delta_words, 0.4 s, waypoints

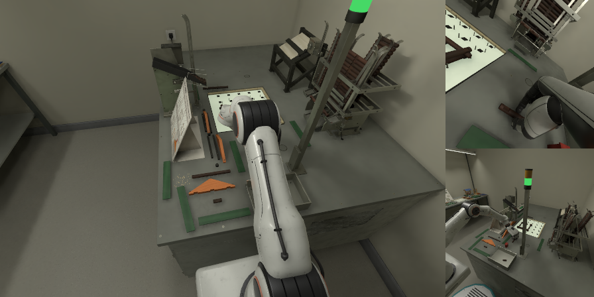R 153 819 762, -1 100 0, 98 1 19, 4, tips 21 50 177, 23 86 178, 9 64 89, -14 61 80, -31 59 72. Base. Head -12 47. Camera 1642, 0 73 68, 100 0 0

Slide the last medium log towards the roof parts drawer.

R right 0 open 15t500488500i499510500m500498508r500496507l501497506 B500500500 E501500
